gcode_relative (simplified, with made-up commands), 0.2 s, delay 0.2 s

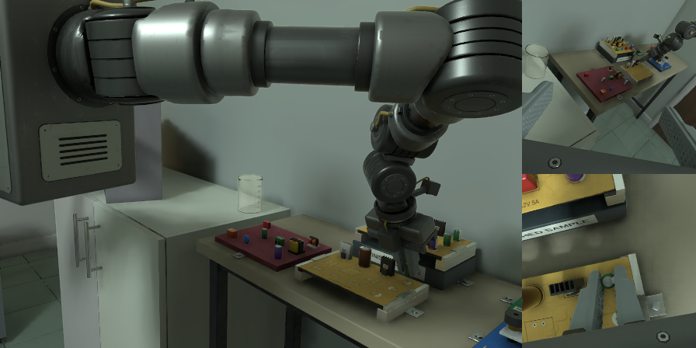R 497 -488 61, 44 -10 -89, -23 -97 0, 13. L 387 311 333, 42 -86 -28, -86 -47 17, 110. Base. Camera -278 -702 387, 79 57 -21, 59 -81 3

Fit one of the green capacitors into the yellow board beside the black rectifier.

T1 G91 G1 X0.0 Y0.0 Z0.0 A0.0 B0.0 C0.0 S9.6
